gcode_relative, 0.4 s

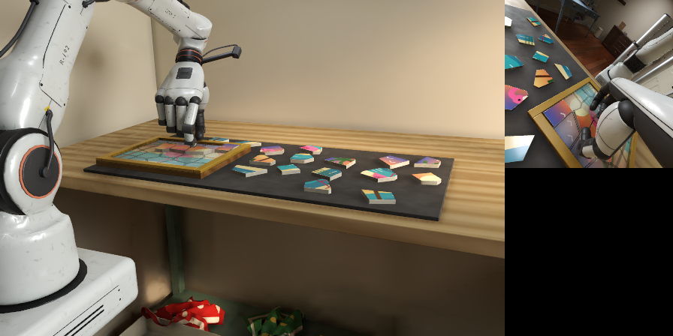R 560 -13 39, 0 0 -100, -96 -29 0, 28, tips 23 32 155, 24 100 156, 9 62 105, -14 57 93, -31 56 84. Camera -384 -570 309, 88 38 -29, 39 -92 -3

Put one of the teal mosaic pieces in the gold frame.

G91 G1 X-10.8 Y-63.3 Z2.2 A0.1 B0.0 C5.7 S21.5
M100 (thumb) 0.4 5.3 -1.1
M100 (index) 0.0 -2.6 -0.5
